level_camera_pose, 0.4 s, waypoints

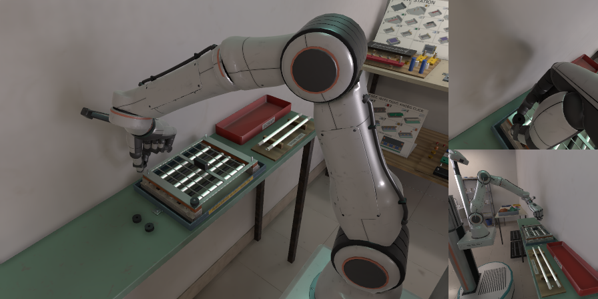R -242 596 777, -21 98 4, 22 1 98, 7, tips 21 45 176, 23 84 178, 9 63 90, -14 60 80, -31 60 72. Base. Camera 1570, -1 58 81, 100 2 0
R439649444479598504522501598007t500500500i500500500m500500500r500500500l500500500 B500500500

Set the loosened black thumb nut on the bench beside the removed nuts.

R435654425480598505528501596000t503518495i503483494m500501499r499501499l501499501
